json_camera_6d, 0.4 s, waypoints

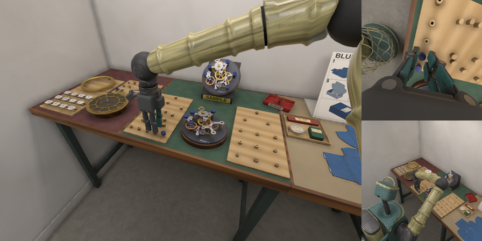R -106 17 637, 1 79 61, 37 -57 73, 22. Base. Camera 454, 0 -79 -61
{"arm": {"position": [-0.106, 0.017, 0.637], "rotation": [-0.930, -0.218, 0.296, 0.367, -0.571, 0.735], "gripper": 0.022}, "base": [0.000, 0.000, 0.000]}

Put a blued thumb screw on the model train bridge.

{"arm": {"position": [-0.106, 0.030, 0.648], "rotation": [-0.930, -0.218, 0.296, 0.367, -0.571, 0.735], "gripper": 0.022}, "base": [0.000, 0.000, 0.000]}
